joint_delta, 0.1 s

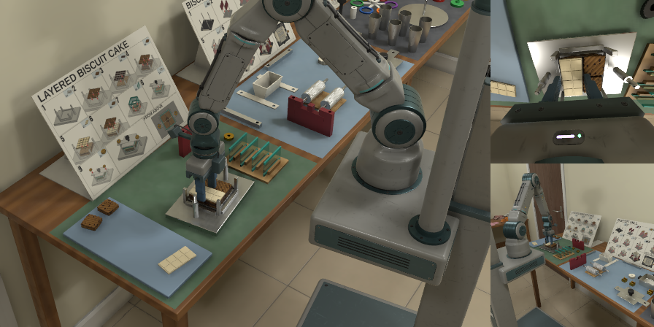R joints -21 36 1 121 -1 23 23, 458 159 859, 0 0 -100, -1 -100 0, 45. Torso joints 555. Base. Camera -145 1244 1982, 32 -70 -64, -91 -42 1

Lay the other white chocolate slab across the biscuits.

R500489500501500510500500 B500500500
